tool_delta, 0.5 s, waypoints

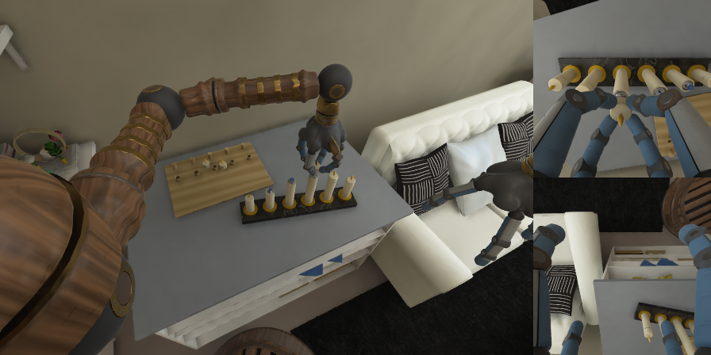R 518 527 303, 1 100 1, -93 1 38, 195, tips 0 -110 179, 109 0 179, 0 109 179, -109 0 179. L 157 574 528, 0 100 0, -57 0 -82, 26, tips 0 21 178, 24 0 178, 0 -24 178, -22 0 178. Base. Head 22 50. Camera 805, 0 77 64, 100 0 0

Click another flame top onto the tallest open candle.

R500500500r500500500 L500500518500500500486t500488494i483499491m500519490r519500490 B500500500
